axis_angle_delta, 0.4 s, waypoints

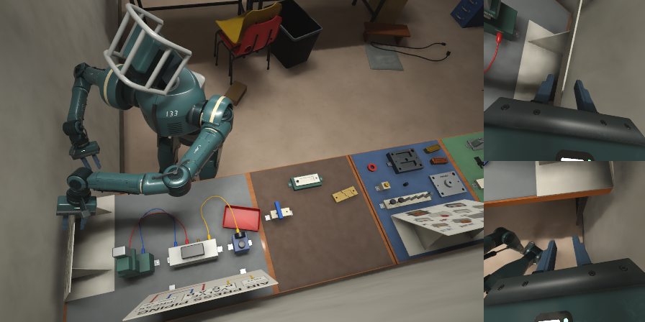R 320 -316 62, 39 32 -86, 64 -76 1, 32. L 591 -114 264, 62 -14 -77, 46 -73 50, 40. Base. Camera 614 469 1223, -44 -11 -89, -34 94 5

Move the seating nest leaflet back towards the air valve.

left position: 0.4 -0.6 -1.1; rotation: -0.37 -0.90 -0.23 0.1
base: 0.0 0.0 0.0
